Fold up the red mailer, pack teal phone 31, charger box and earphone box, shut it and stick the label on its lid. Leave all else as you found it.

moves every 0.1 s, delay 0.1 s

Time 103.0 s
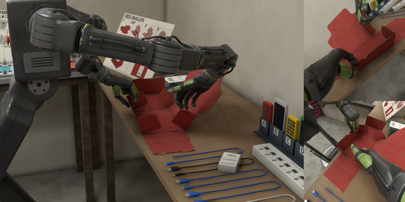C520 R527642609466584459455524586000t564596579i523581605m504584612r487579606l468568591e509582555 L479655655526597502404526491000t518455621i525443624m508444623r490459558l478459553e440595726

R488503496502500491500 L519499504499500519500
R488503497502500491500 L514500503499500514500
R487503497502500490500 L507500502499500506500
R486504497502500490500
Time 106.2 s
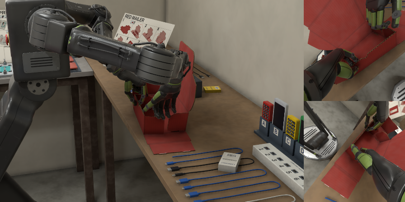C520 R512651606505595468469532589000t564596579i523582606m505585611r487578606l468568591e503581529 L486654657502600500401502490000t519456621i529444624m505445623r490457556l478458551e445585726

R517484503495500513500i500499499m500499500r499500500
R518485504496500515500i500497498
R519486504497500516500r500500499
R519487504497500516500
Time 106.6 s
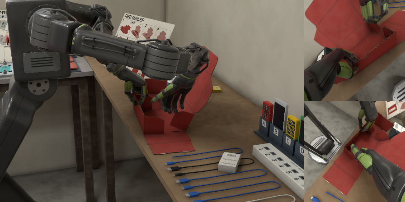C520 R517645606488592463463531588000t564596579i523582606m505585611r486578606l468568591e506580536 L486654656502600500400502490000t518456621i528444624m505445623r490457556l478458551e445585726

R519487504497500515500
R518491504497500511500
R516496503498500506500 Li492520489
R514503502499500503500
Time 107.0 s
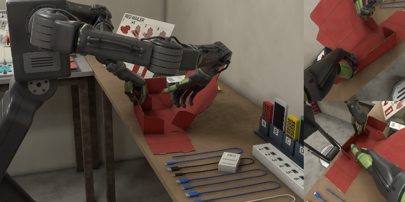C520 R526640608468585459457525587000t564596579i523581605m505584611r487578605l468568591e508581550 L486654656502600500400502490000t518456621i527444624m505445623r490457556l478458551e445585726

R511508501
R503509500500500498500e500499505 L499501500i497519491
R496507499501500495500e500498492
R491504498501500493500 Lt503472484i500517492
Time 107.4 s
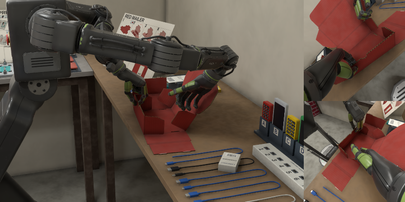C520 R529644609468585459457525587000t564596579i523581605m505584611r487578605l468568591e509582556 L486654656502600500400502491000t516456621i517444623m505445623r490457556l478458551e445585726

R487503497501500493500 Li504514494
R487502497501500492500
R487502497502500492500m500500501 Lt501472484i500517492
R487502497502500492500
